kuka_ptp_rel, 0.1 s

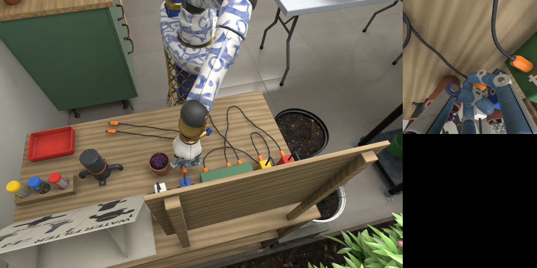R joints -14 58 -45 86 40 44 -38, 598 -177 46, 9 -20 -98, 100 -2 9, 12, tips 0 28 100, 7 0 139, -7 0 139. Torso joints 538. Base. Camera 955 -207 818, -51 13 -85, 25 97 0

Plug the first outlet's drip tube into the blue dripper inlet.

PTP_REL {A1 0.04, A2 0.07, A3 0.01, A4 -0.12, A5 -0.01, A6 0.06, A7 0.04}
GRIP(10.2)
